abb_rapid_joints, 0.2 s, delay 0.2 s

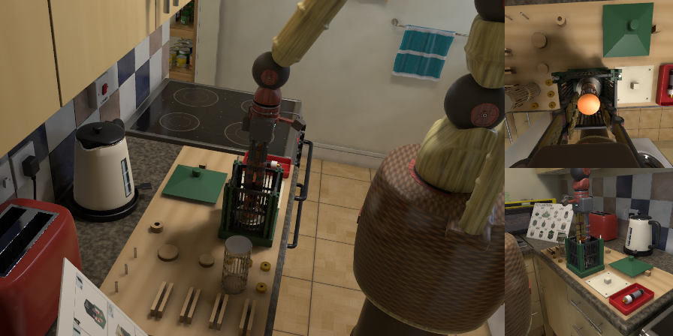R joints -19 5 41 105 0 28 3, 458 145 1083, 1 0 -100, 26 -96 0, 43. Torso joints 423. Camera 115 1074 1738, 30 -79 -54, -90 -42 11
MoveAbsJ [-18.5,5.0,40.7,105.4,0.4,28.2,2.9], vmax, fine, tool0;
g_MoveTo 42.8;
Set_torso [423.2];

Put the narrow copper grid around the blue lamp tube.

MoveAbsJ [-18.5,5.5,41.0,105.2,0.4,27.6,2.9], vmax, fine, tool0;
g_MoveTo 33.4;
